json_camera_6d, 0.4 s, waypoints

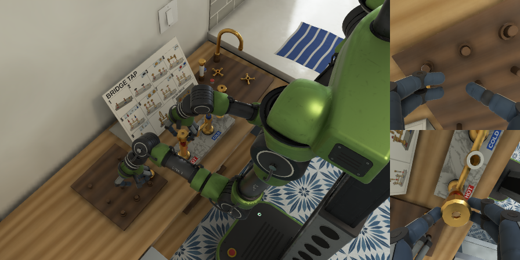R -47 17 1293, 0 56 83, 98 17 -11, 37, tips 0 -27 145, 12 27 147, -12 27 146. L -226 200 1319, 0 56 83, -92 33 -22, 28, tips 0 23 129, 12 -22 130, -12 -22 131. Base. Camera 1262, 0 -56 -83
{"right": {"position": [-0.047, 0.017, 1.293], "rotation": [0.200, -0.812, 0.549, 0.980, 0.166, -0.112], "gripper": 0.037, "thumb": [0.000, -0.027, 0.145], "index": [0.012, 0.027, 0.147], "middle": [-0.012, 0.027, 0.146]}, "left": {"position": [-0.226, 0.200, 1.319], "rotation": [0.398, 0.758, -0.517, -0.917, 0.329, -0.225], "gripper": 0.028, "thumb": [0.000, 0.023, 0.129], "index": [0.012, -0.022, 0.130], "middle": [-0.012, -0.022, 0.131]}, "base": [0.000, 0.000, 0.000]}

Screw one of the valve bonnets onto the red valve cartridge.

{"right": {"position": [-0.046, 0.039, 1.326], "rotation": [0.200, -0.812, 0.549, 0.980, 0.166, -0.112], "gripper": 0.022, "thumb": [0.000, -0.012, 0.140], "index": [0.012, 0.014, 0.143], "middle": [-0.012, 0.015, 0.143]}, "left": {"position": [-0.226, 0.200, 1.319], "rotation": [0.398, 0.758, -0.517, -0.917, 0.329, -0.225], "gripper": 0.028, "thumb": [0.000, 0.023, 0.129], "index": [0.012, -0.021, 0.130], "middle": [-0.012, -0.022, 0.131]}, "base": [0.000, 0.000, 0.000]}
